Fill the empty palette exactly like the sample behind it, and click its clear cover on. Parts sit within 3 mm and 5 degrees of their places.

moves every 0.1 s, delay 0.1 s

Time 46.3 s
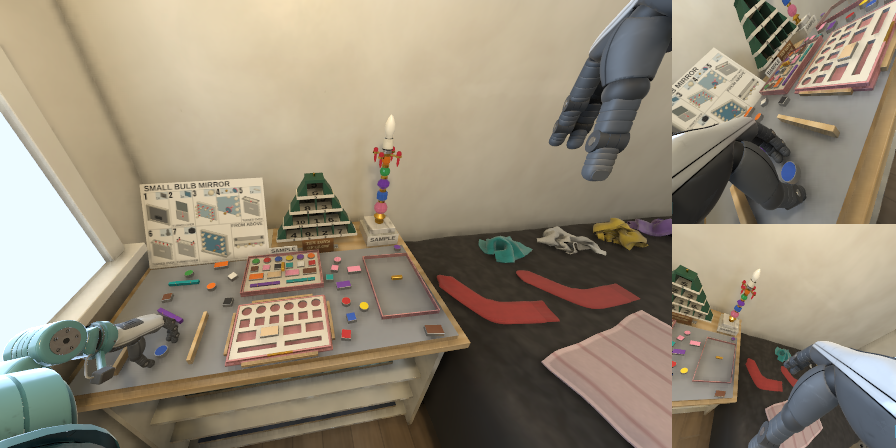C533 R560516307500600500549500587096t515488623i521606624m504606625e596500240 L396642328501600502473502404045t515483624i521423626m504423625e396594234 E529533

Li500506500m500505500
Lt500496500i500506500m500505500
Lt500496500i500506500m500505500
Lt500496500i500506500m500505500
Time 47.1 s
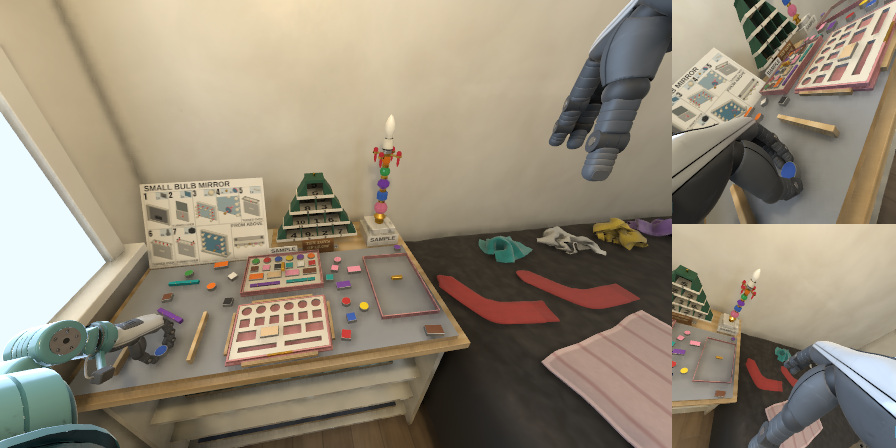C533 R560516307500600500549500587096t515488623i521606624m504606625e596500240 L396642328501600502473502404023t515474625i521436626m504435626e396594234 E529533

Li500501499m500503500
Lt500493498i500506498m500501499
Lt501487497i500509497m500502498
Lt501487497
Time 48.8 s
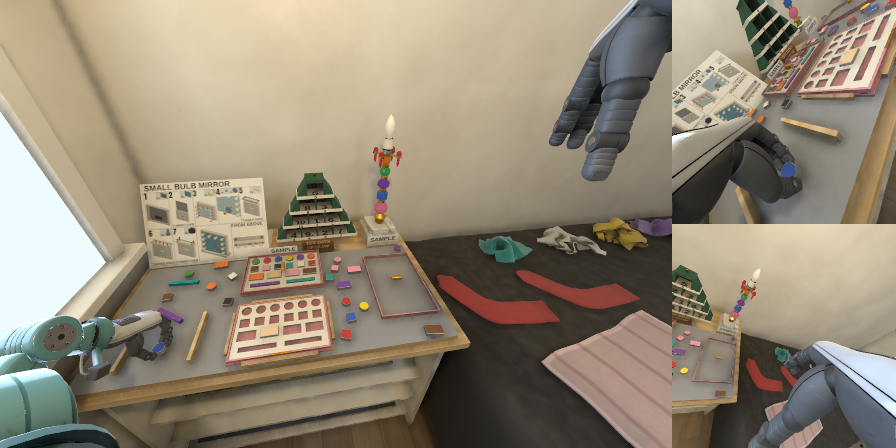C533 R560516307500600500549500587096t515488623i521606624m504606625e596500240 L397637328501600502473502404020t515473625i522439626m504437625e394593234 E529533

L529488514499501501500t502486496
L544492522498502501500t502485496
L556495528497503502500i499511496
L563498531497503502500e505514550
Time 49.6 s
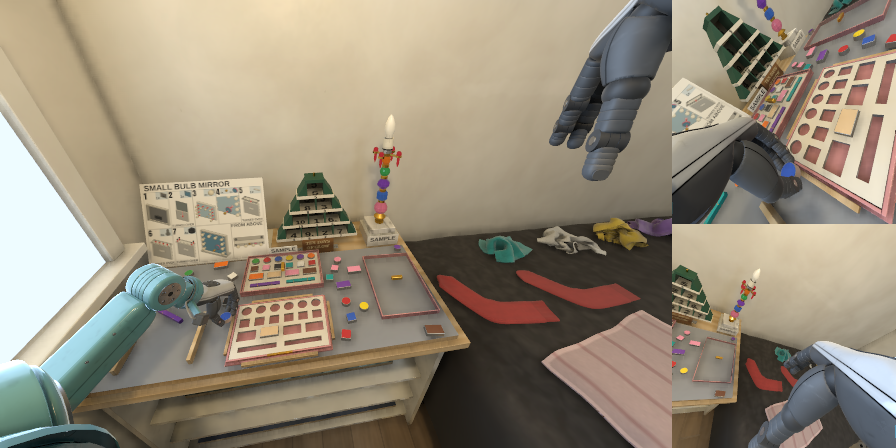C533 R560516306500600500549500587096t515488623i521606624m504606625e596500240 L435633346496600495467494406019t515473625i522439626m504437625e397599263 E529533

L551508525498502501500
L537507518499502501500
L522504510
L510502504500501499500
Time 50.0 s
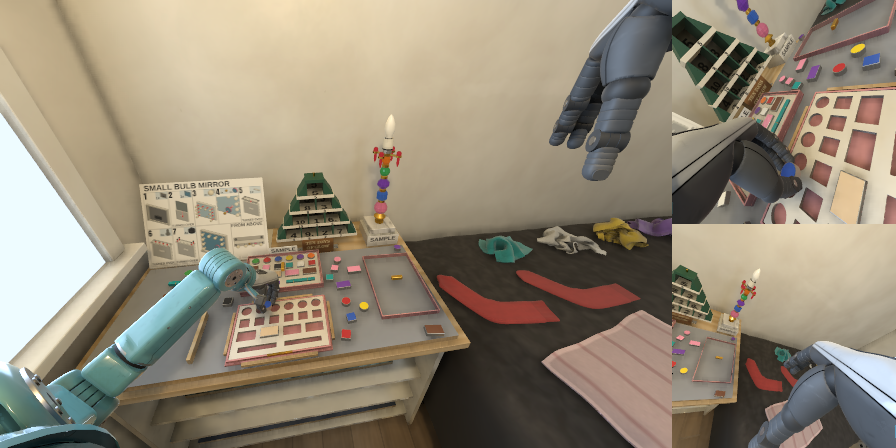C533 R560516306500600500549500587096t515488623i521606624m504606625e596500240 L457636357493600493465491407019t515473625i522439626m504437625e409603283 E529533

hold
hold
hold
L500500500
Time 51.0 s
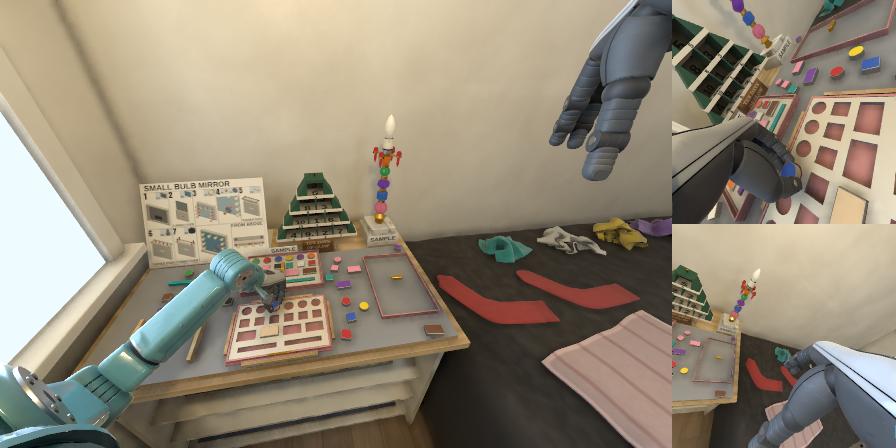C533 R560516307500600500549500587096t515488623i521606624m504606625e596500240 L459638358494600493464491407019t515473625i522439626m504437625e410603283 E529533

L501503501
L502501502501500500500
L501502501505500497500
L499503498509500493500
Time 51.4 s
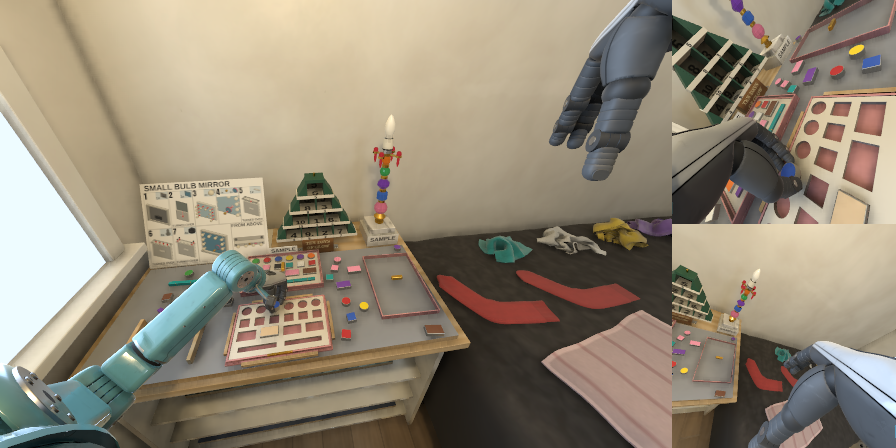C533 R560516307500600500549500587096t515488623i521606624m504606625e596500240 L459639359495600494464493407019t515473625i522439626m504438625e411604283 E529533

L498502497507500494500
hold
hold
Rt500502501i500498501m500497500 Lt502489497i499508498
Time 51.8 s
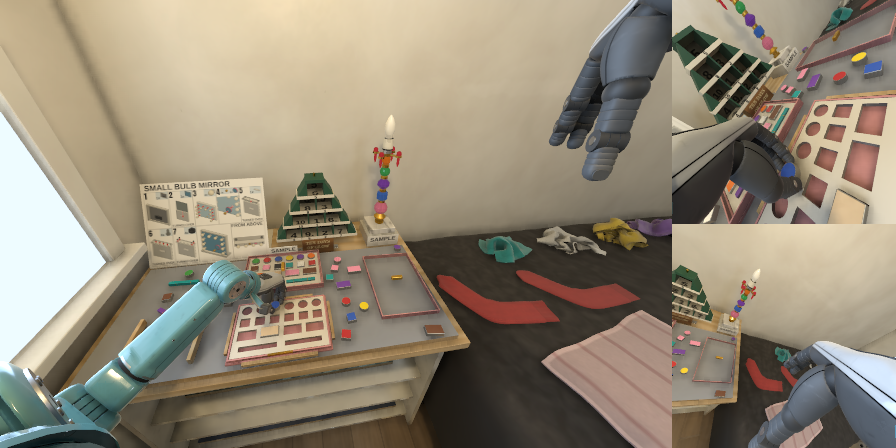C533 R560516307500600500549500587096t515488623i521606624m504606625e596500240 L459639359501600502464502407019t515473625i522439626m504438625e409605277 E529533

Rt500508501i500492501m500492500e500496496 Lt501496499i500503499m500501499
Rt500511501i500489501m500488500 Lt500501500i500499500m500499500
Rt500512500i500487500m500488500e500494493 Lt500501500i500499500m500498500
Rt500512500i500489500m500488500 Lt500502500i500498500m500498500
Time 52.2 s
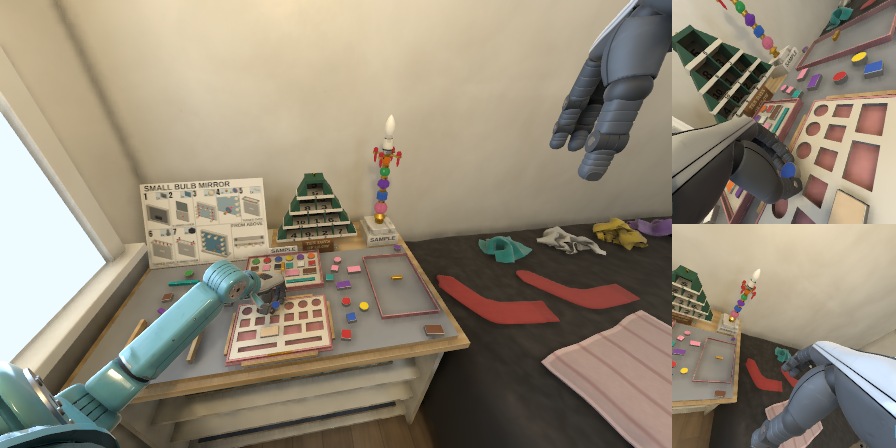C533 R560516307500600500549500587084t515497624i521596626m504597625e596499239 L459639359501600502464502407022t515474624i522437626m503436625e409605277 E529533

Rt500512500i500489500m500488500e499495495 L500500500t500503500i500498500m500498500
Rt500514500i500488500m500488500 L500495500t500506500i500493499m500494500
Rt500502500i500498500m500496500e499495495 L500487500t500512500i500488499m500489500
Rt500505500i500498500m500499500 L499475500t500509500i500488500m500489500
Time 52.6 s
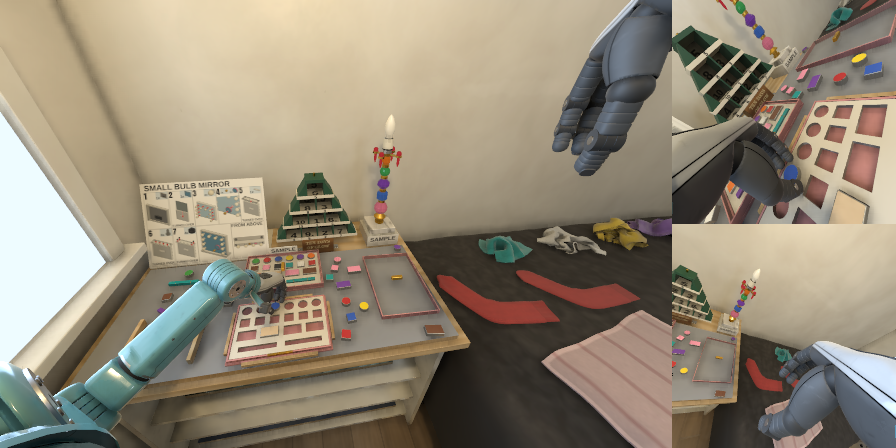C533 R560516307500600499549500587055t515512624i521582625m504582625e595497237 L459638359501600502464502407030t515477624i522433626m503432625e409605278 E529533

Rt500501500i500498500m500498500 L500466500t500504500m501493500
Rt500504500i500495500m500495500 L504464501500498500500e503495516
Rt500504500i500495500m500495500 L509467504500496501500
Rt500503500i500498500m500499500 L521479508499492500500i499500500
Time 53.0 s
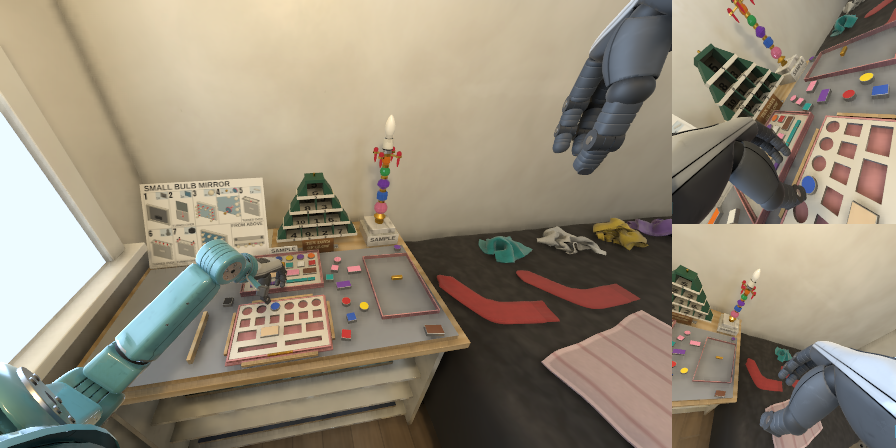C533 R560516306500600499549500587050t515514624i521579626m504580625e595496236 L460624359501600502466502406045t515484624i522423626m504423625e408602282 E529533

Rt500508499i500495499m500498499 L533490511499488500500
Rt500499500i500499500m500499500 L539500513499486500500
Rt500504500i500496500m500497500 L538504513499487501500
Rt500498500i500502500m500499500 L527505509499491500500
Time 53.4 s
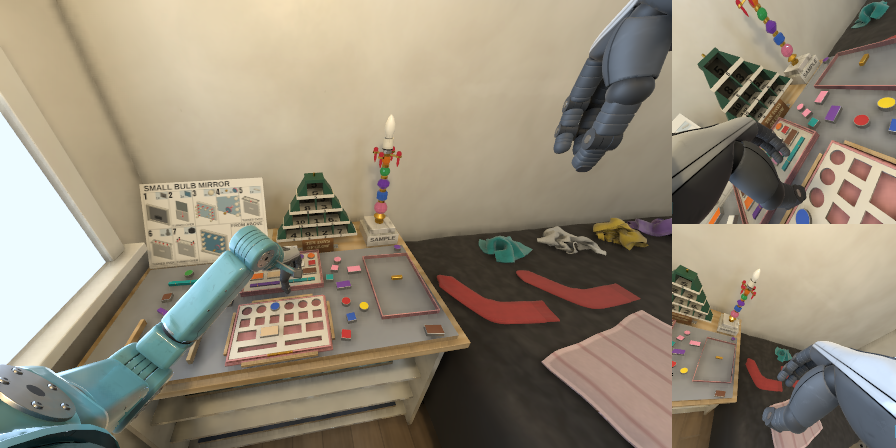C533 R560516306500600500549500587043t515518624i521576625m504577625e595496236 L474621364500600500483501402045t515483624i521423626m504423625e420604292 E529533

Rt500499500i500501500 L515504505500495500500
L506502502
hold
hold
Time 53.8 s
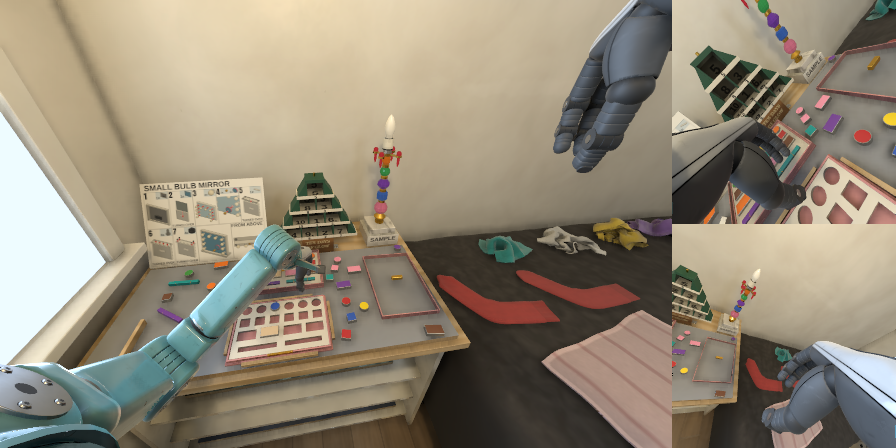C533 R560516306500600500549500587044t515517624i521576625m504577625e595496236 L480622366500600500489500401045t515483624i521423626m504423625e429605296 E529533

hold
B501500503
B504500511
B508500523
B513500535
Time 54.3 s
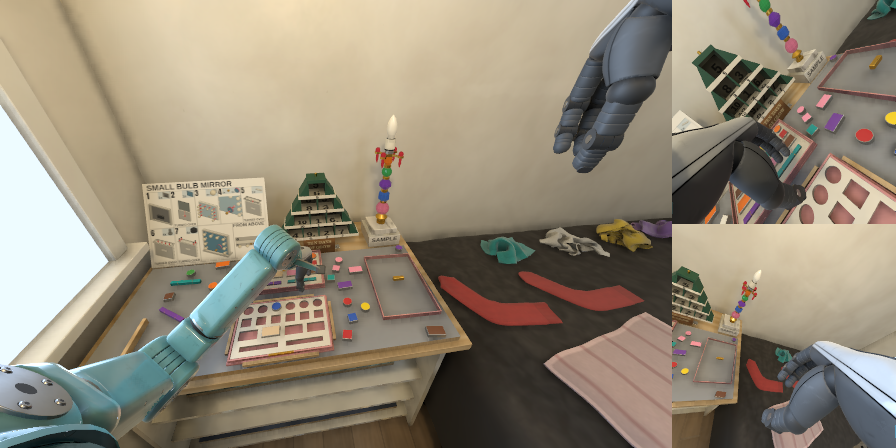C533 R560516307500600500549500587044t515517624i521576625m504577625e595496237 L480622366500600500489500401045t515483624i521423626m504423625e429605297 E529533

B517500546
B520500555
B522501562
B524501568
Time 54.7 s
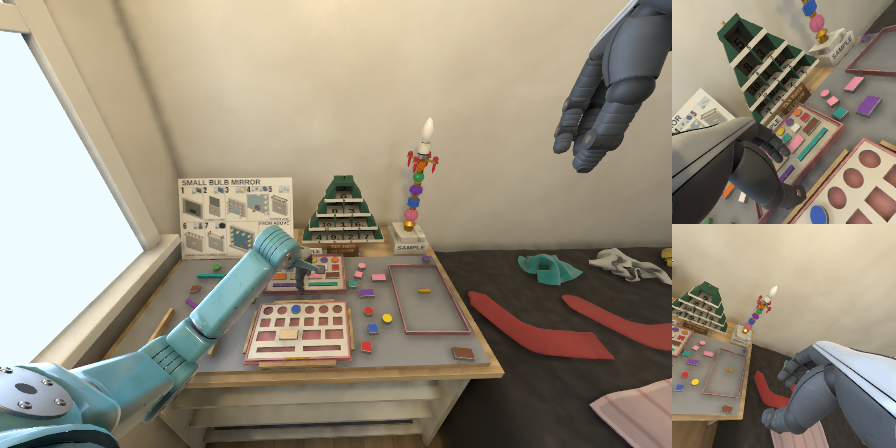C533 R560516307500600500549500587044t515517624i521576625m504577625e595496237 L479622366500600500489500401045t515483624i521423626m504423625e429605296 E529533

B526501573
B527501576
B527501576
B526501573
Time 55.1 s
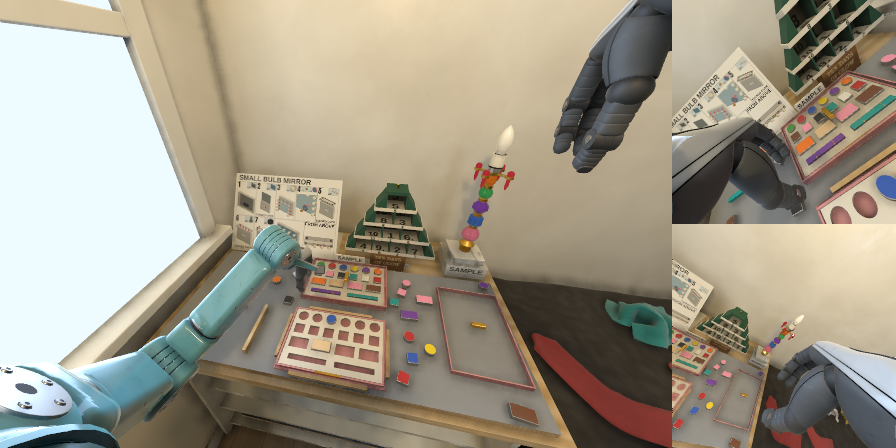C533 R560516307500600499549501587044t515517624i521576625m504577625e595496236 L479622366500600500489500401045t515483624i521423626m504423625e429605296 E529533

B524501569
B522501564
B520501557
B517500548
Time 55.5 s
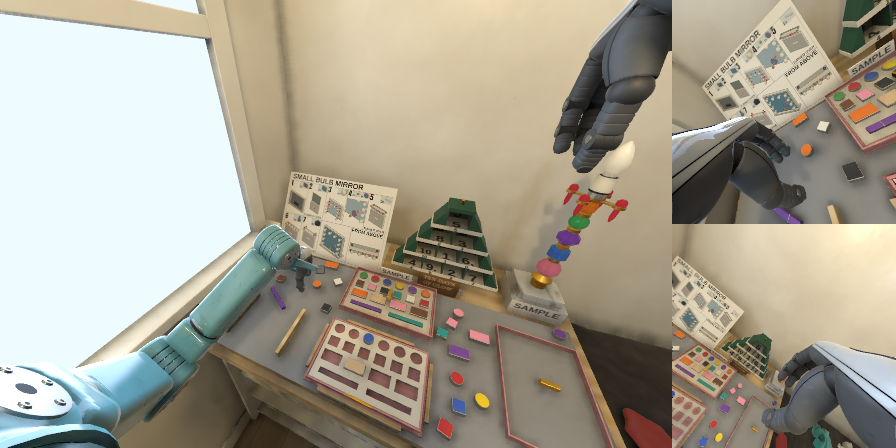C533 R560516307500600499549501587044t515517624i521576625m504577625e595496236 L479622366500600500489500401045t515483624i521423626m504423625e429605296 E529533

B514500538
B509500526
B505500514
hold
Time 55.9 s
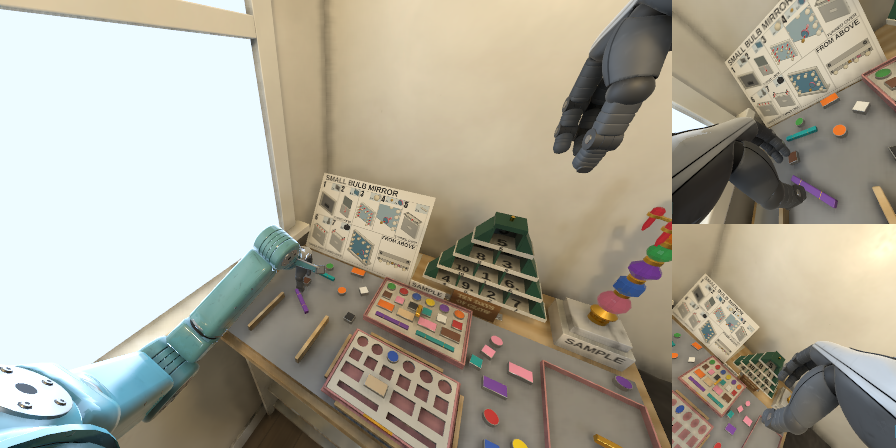C533 R560516306500600499549501587044t515517624i521576625m504577625e595496236 L479622366500600500489500401045t515483624i521423626m504423625e429605296 E529533

hold
hold
R500500500
hold
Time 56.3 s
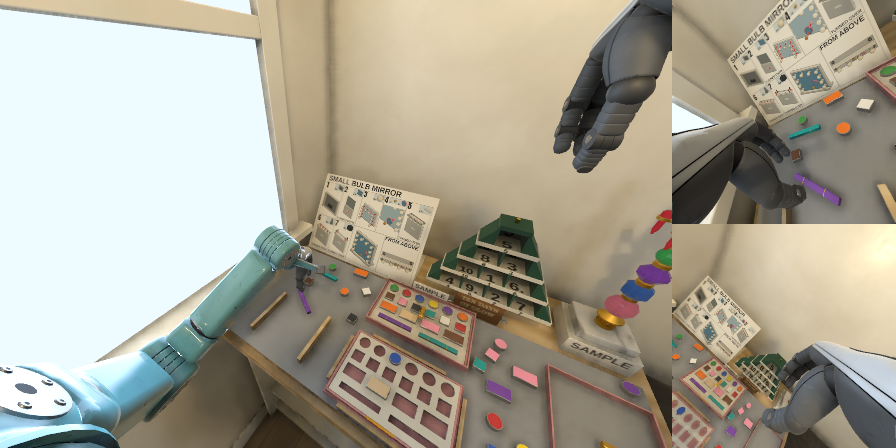C533 R560516306500600500549500587044t515517624i521576625m504577625e595496236 L479622366500600500489500401045t515483624i521423626m504423625e429605296 E529533

hold
E493506
E471524
E441548
E418568
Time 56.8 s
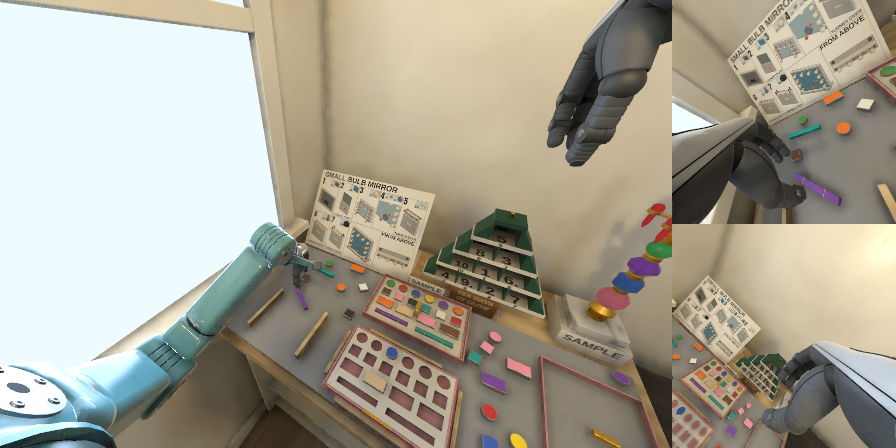C535 R557515309500600500546500589044t515517624i521576625m504577625e595495240 L474621365500600500493500400045t515483624i521423626m504423625e426604294 E527535

E413572
E431558
hold
hold
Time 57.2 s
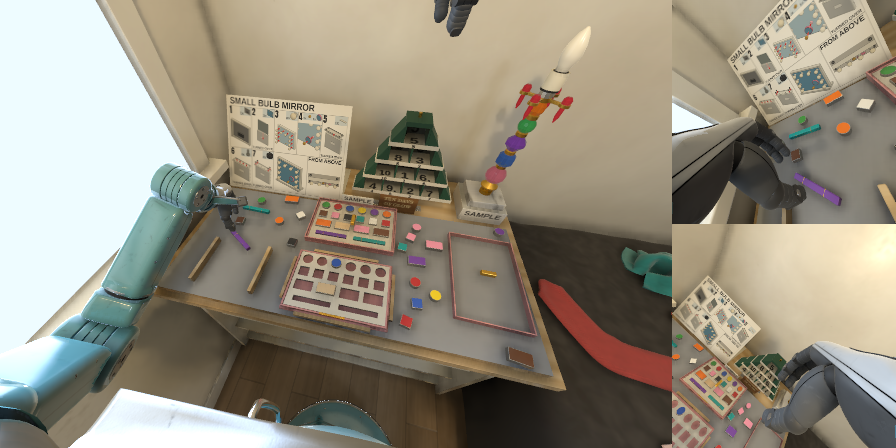C551 R526509326500600500513500599044t515517624i521576625m504577625e585489273 L429615351500600500527500404045t515483624i521423626m504423625e408598267 E508551

hold
hold
hold
hold
hold
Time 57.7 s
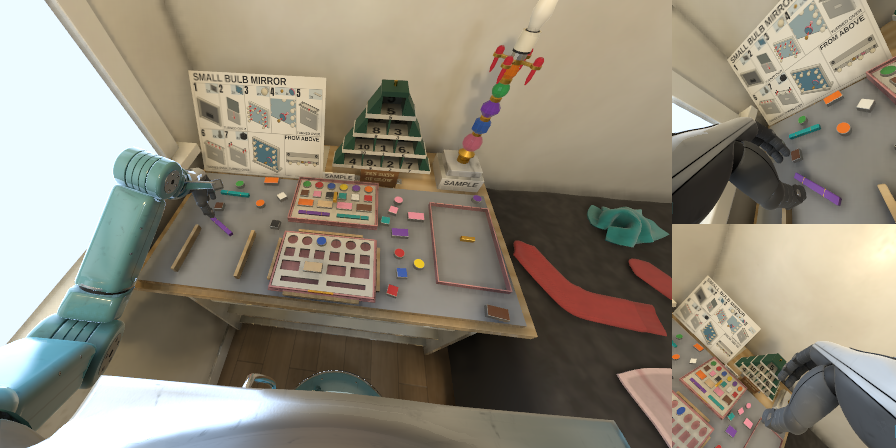C554 R520508328500600500507500600044t515517624i521576625m504577625e582488279 L422614347500600500533500406045t515483624i521423626m504423625e406597262 E504554

hold
R498503500499500501500
R495507499497500504500
R492513498494500507500
R488517496491500511500e506509505
R485522494488501514500e506510506
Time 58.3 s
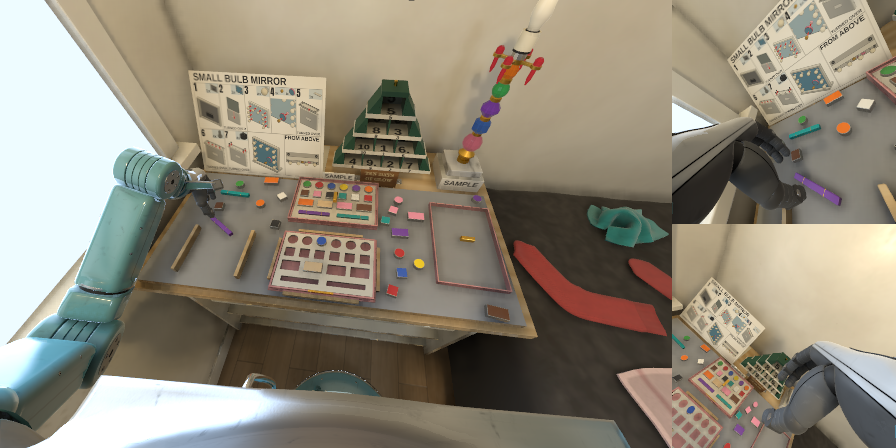C554 R518512327493600493507507600044t515517624i521576625m504577625e583491281 L422614347500600500533500406045t515483624i521423626m504423625e406597262 E504554

R481525492485502517500e507515509
R478527489481503519500e507519511
R476527486477505522500e509522511
R474526482473507524500e510524511
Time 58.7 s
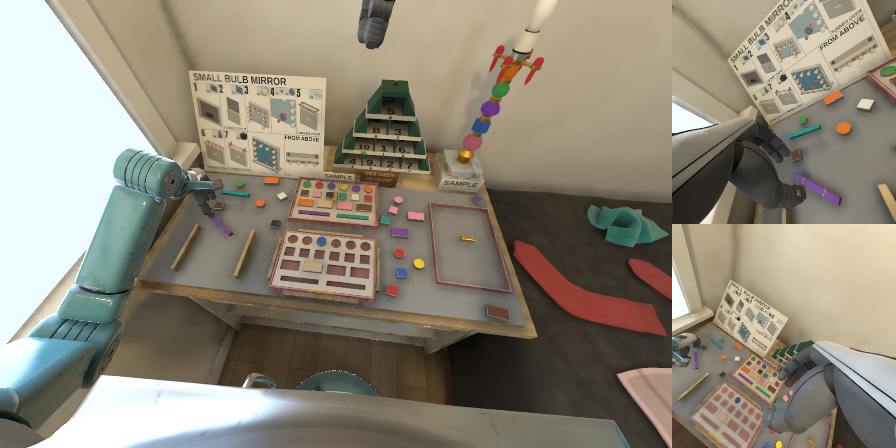C554 R509521323471592474505528596044t515517624i521576625m504577625e585496284 L422614347500600500533500406045t515483624i521423626m504423625e406597262 E504554

R473522480468510526500e511529512
R473516478463513526500e511533512
R473509478459514526500e512535510
R475501479455515526500e512536508
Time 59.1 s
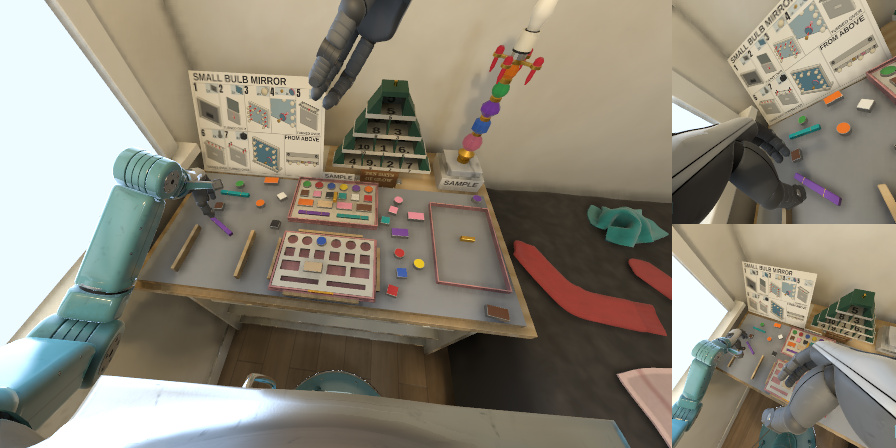C554 R497529313437556446500569573044t515517624i521576625m504577625e589508289 L422614347500600500533500406045t515483624i521423626m504423625e406597262 E504554

R478492481450516526500e513538506
R483482485446515525500e511540505
R489474490444513523500e510541503
R495467496442510522500e509541501
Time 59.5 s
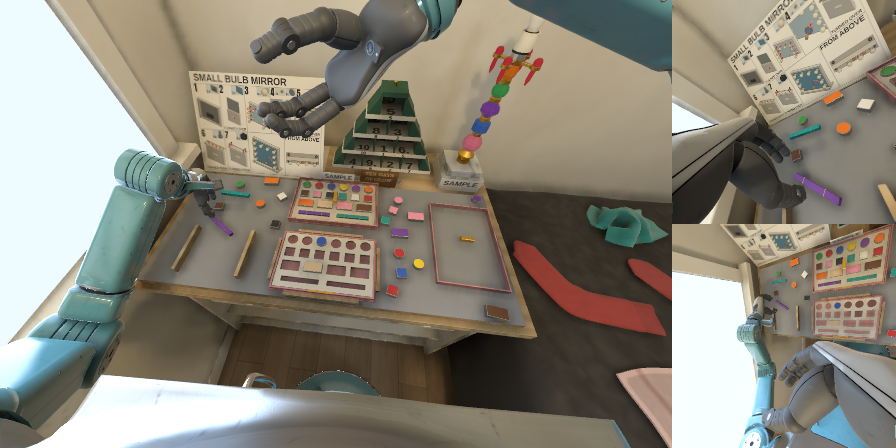C554 R486522305415479452474597503044t515517624i521576625m504577625e595528292 L422614347500600500533500406045t515483624i521423626m504423625e406597262 E504554

R502462500441506522500e509541498
R511460505441503521500
R518460511442499520500
R524464516443495520500
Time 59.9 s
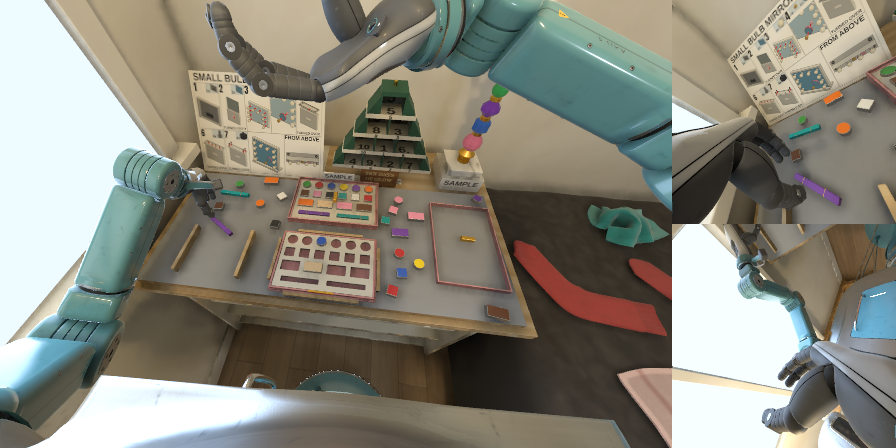C554 R487506307425435494449564442044t515517624i521576625m504577625e598540291 L422614347500600500533500406045t515483624i521423626m504423625e406597262 E504554

R529472520443492519500e505539490
R532482523443490517500
R533494525442488515500
R530511529440486512500
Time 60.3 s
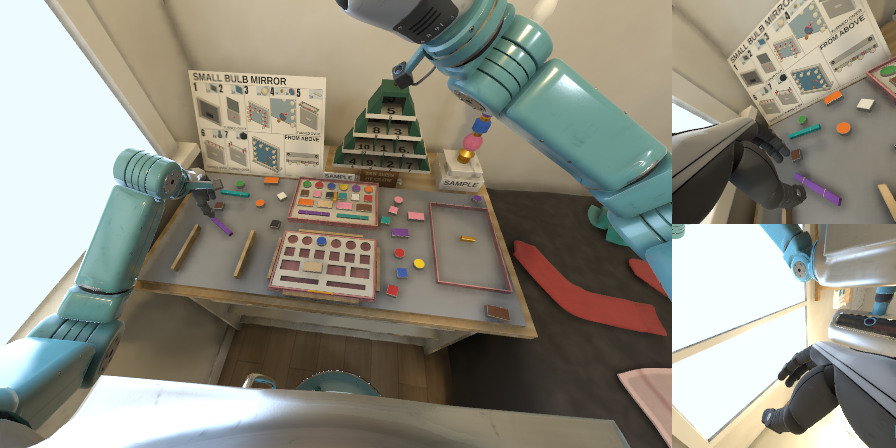C554 R499494317440435546450485415044t515517624i521576625m504577625e600556287 L422614347500600500533500406045t515483624i521423626m504423625e406597262 E504554

R524533532439487507500
R515554532442490500500
R507569529449495493500
R504578525456499487500
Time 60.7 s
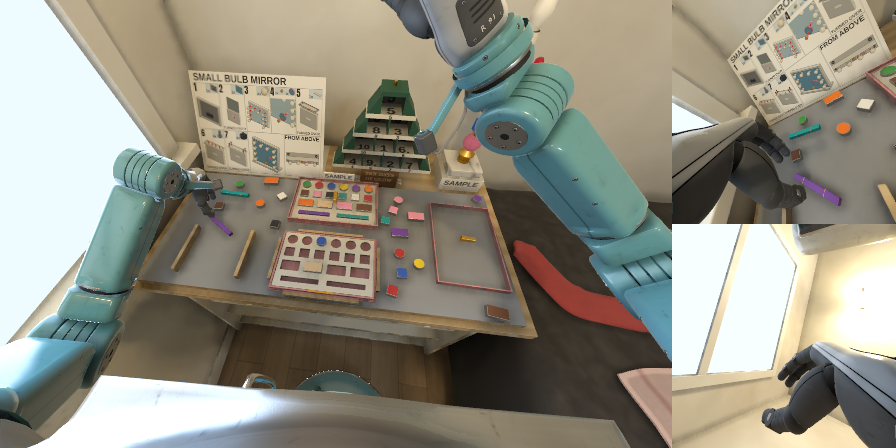C554 R509509331434485573466418453044t515517624i521576625m504577625e603571278 L422614347500600500533500406045t515483624i521423626m504423625e406597262 E504554

R505584520461503483500e503519482
R510585515464505481500e501518483
R514584509467506480500e502514485
R519581505470507480500e504509487
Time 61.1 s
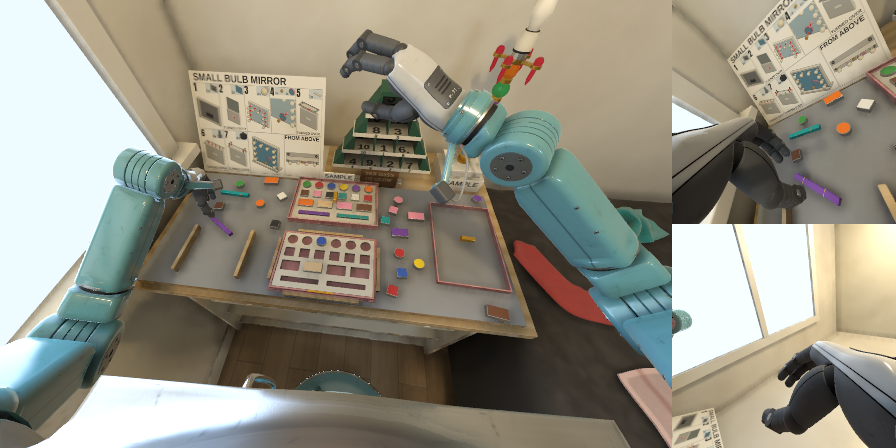C554 R511545340439543566447415506044t515517624i521576625m504577625e605579270 L422614347500600500533500406045t515483624i521423626m504423625e406597262 E504554

R522576499471508481500e503508488
R525569494473509482500e503507489
R527563490475508483500e503506490
R527556487477507484500e503505491
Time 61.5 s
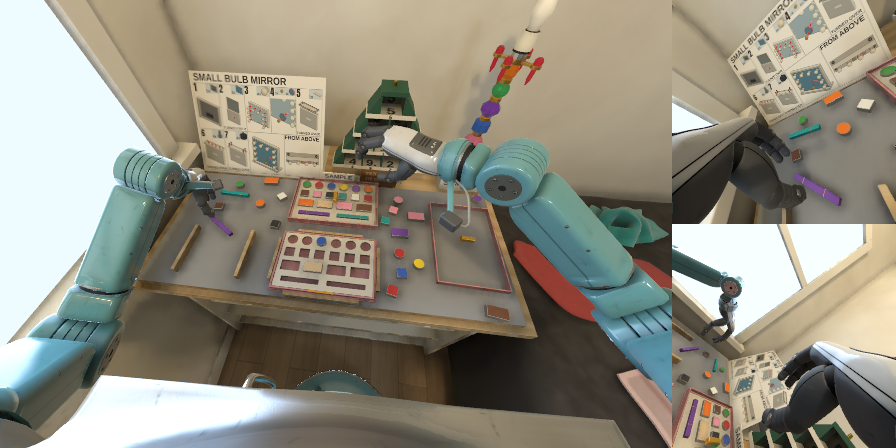C554 R523583338466584542429447548044t515517624i521576625m504577625e607584264 L422614347500600500533500406045t515483624i521423626m504423625e406597262 E504554

R526548485479507486500e502504492
R524541484482507487500e502503492
R522535484484506489500e502503493
R520528484486505490500e502503495
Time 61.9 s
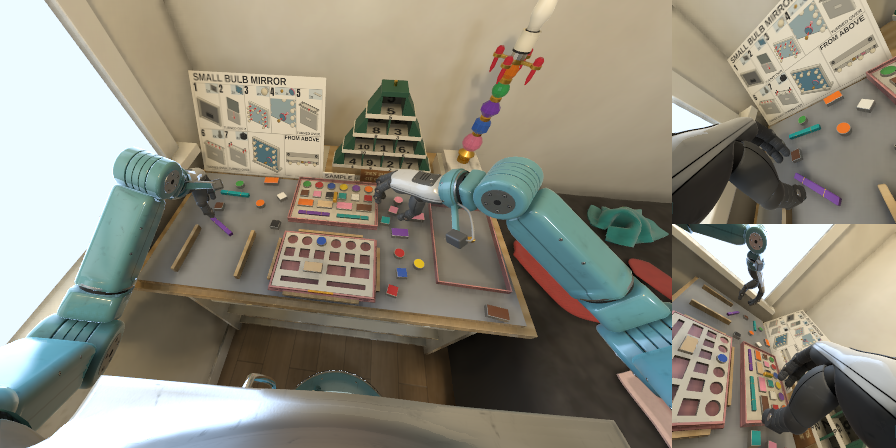C554 R534604331487598517428478566044t515517624i521576625m504577625e608586260 L422614347500600500533500406045t515483624i521423626m504423625e406597262 E504554

R517522487489505492500e501503496
R513516489491504493500e501502497
R509512492493503495500e500501498
R506507495496501497500
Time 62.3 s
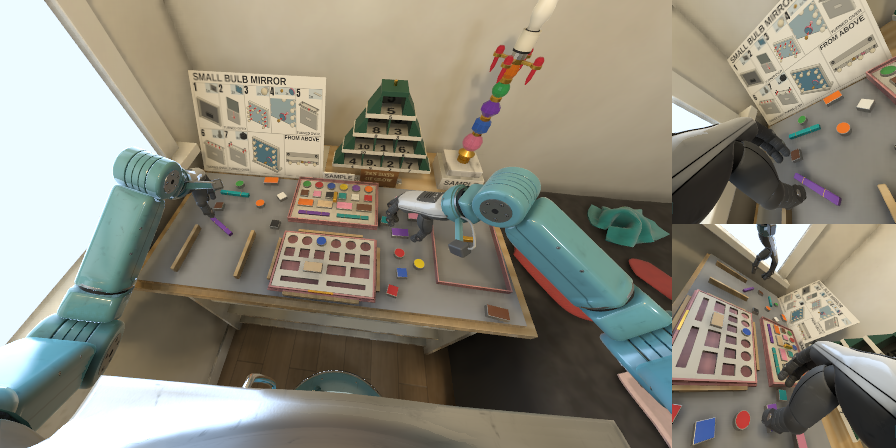C554 R541611325497600504431496572044t515517624i521576625m504577625e608586258 L422614347500600500533500406045t515483624i521423626m504423625e406597262 E504554

R503503498
hold
hold
R499508500 L500501504t500499500i500502500m500501500
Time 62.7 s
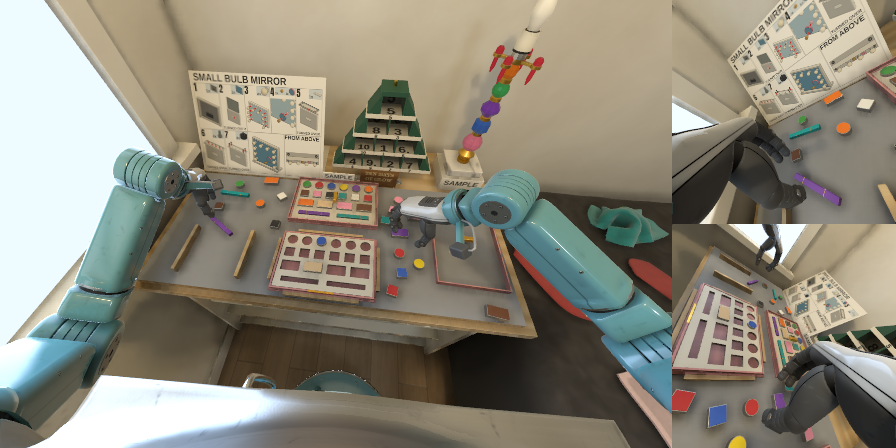C554 R543614324500600500431500573044t515517624i521576625m504577625e609586258 L422614347500600500533500406045t515483624i521423626m504423625e406597262 E504554

R499518500 L501503511t500498500
R499528500501500501500 L502508526t501494499i500505499m500502499
R499531500 L503512542501501500500t500499500i500501500m500501500
R499525499501500501500 L504519558t500495499i500504499m500502499
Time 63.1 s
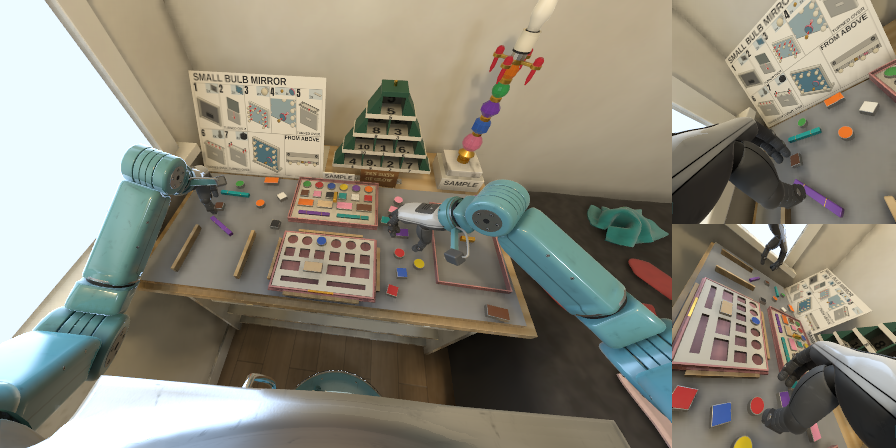C554 R543620324500600501431499573044t515517624i521576625m504577625e608588256 L422615352500600500533500406042t515481624i521425626m504424625e408596266 E504554

R500516500 L505523567t500500501i500501500m500501500
L505523563502500501500t500498500i500502500
R500502500 L504519551t500494499i500504499m500502500
L503513533t500499500i501500500m500500501
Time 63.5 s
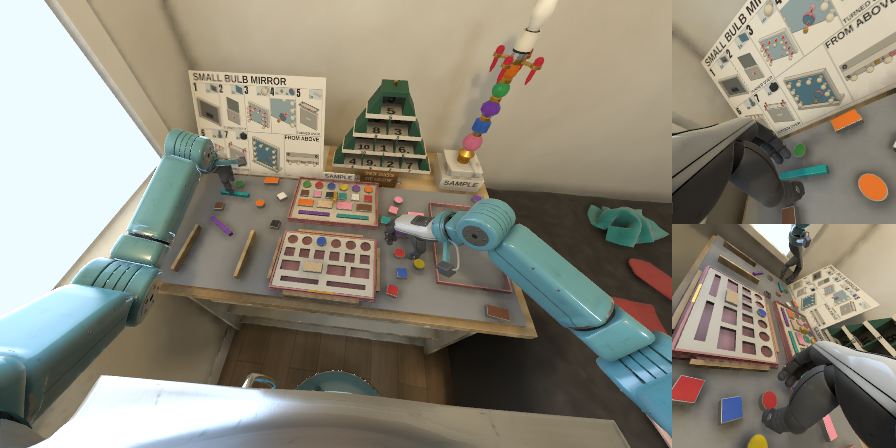C554 R542628323499600501431498573044t515517624i521576625m504577625e607591253 L424625380499600500532501405037t515479624i521428625m504426625e421586287 E504554

L501507518t500502500i500498500m500501500
L500503507501501500500i500497501
hold
L500500500501500500500
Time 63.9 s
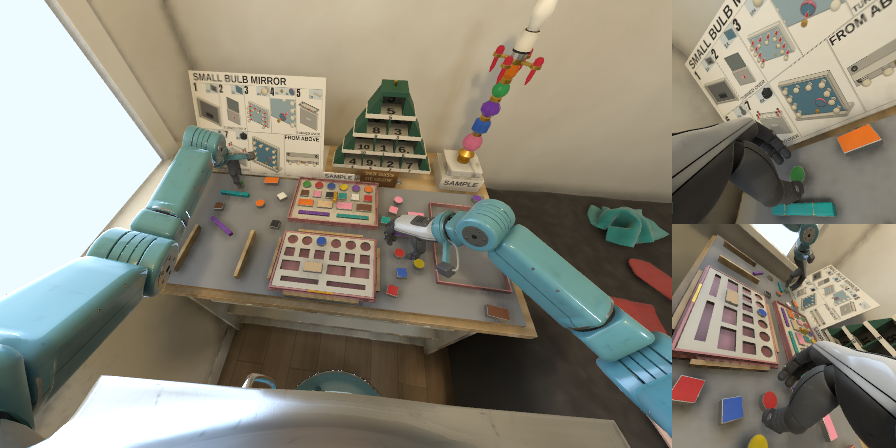C554 R542628323499600501431498573044t515517624i521576625m504577625e607591253 L425628387499600501532501405036t515478624i521428625m504426625e424583291 E504554

hold
hold
R500509501t500505500i500495500m500496500
R500517501
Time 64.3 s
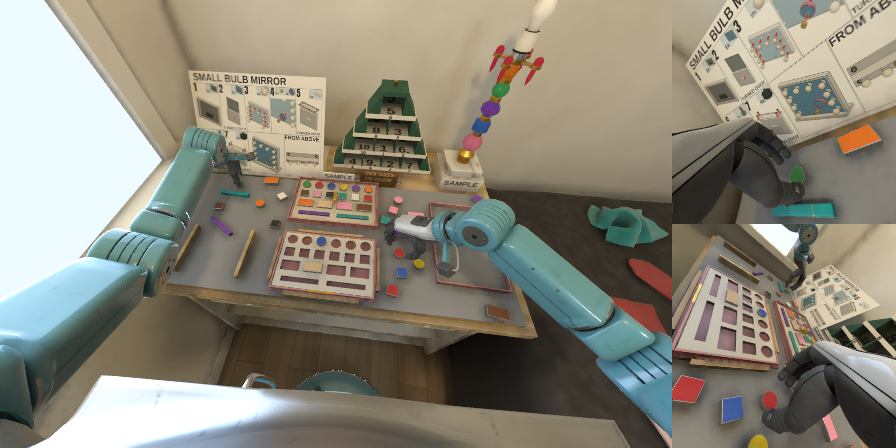C554 R542628323499600501431498573044t515517624i521576625m504577625e607591253 L425628387499600502532502405038t515480624i521427626m504427625e424583290 E504554

R500515500i500495500m500496500
R500508500t500504500i500495500m500496500
Rt500503500i500495500m500496500
Rt500503500i500495500m500496500
